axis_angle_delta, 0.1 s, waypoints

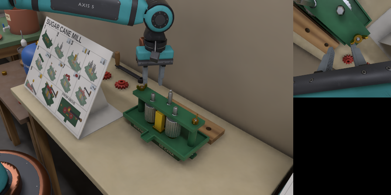R 640 -314 147, 0 1 -100, -90 44 0, 40. Base. Camera 172 -875 591, 51 64 -57, 80 -60 4

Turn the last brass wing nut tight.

position: -0.9 -2.6 0.0; rotation: -0.24 -0.88 -0.41 0.3; gripper: 4.0
base: 0.0 0.0 0.0
